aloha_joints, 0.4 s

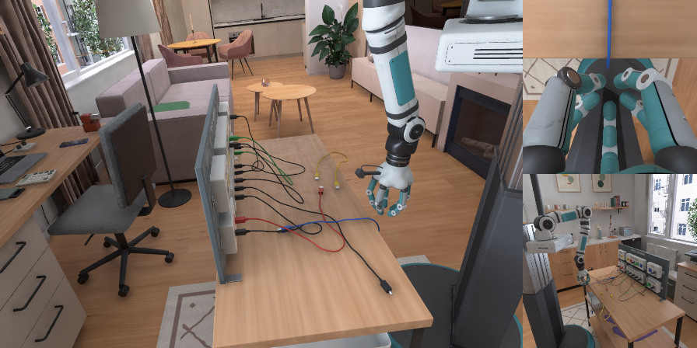R joints -51 74 128 4 -28 159, 233 202 837, 9 6 -99, -36 -93 -9, 28, tips 0 -22 146, 21 -7 146, 13 18 146, -13 18 146, -21 -7 146. Torso joints 943. Base. Camera 146 1029 1410, 45 -75 -48, -88 -47 -9
[-0.892, 1.284, 2.237, 0.069, -0.492, 2.771, 0.18, 0.000, -0.022, 0.146, 0.021, -0.007, 0.146, 0.013, 0.018, 0.146, -0.013, 0.018, 0.146, -0.021, -0.007, 0.146, 0.943, 0.000, 0.000, 0.000]

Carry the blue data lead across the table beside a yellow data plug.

[-1.004, 1.471, 2.205, 0.186, -0.871, 2.794, 0.19, 0.000, -0.022, 0.146, 0.021, -0.007, 0.146, 0.013, 0.018, 0.146, -0.013, 0.018, 0.146, -0.022, -0.007, 0.146, 0.943, 0.000, 0.000, 0.000]
